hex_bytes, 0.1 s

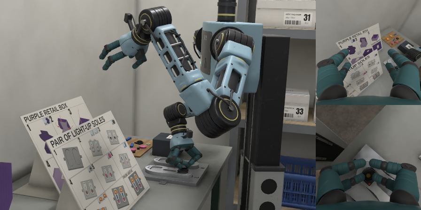R 121 547 1577, 21 86 -47, -91 0 -41, 4, tips 19 -12 107, 19 9 107, -19 15 109, -19 -15 109. L -112 138 1376, -48 57 67, 81 0 58, 85, tips 19 51 131, 19 -51 131, -19 -51 131, -19 51 131. Base. Camera 592, 1 19 98, 100 -3 0

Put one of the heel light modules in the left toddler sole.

7FB7FD80D81D8007CFF658008008008008008008008008008008008008008008008008008003BB800800800800800800800800800800800800800800800
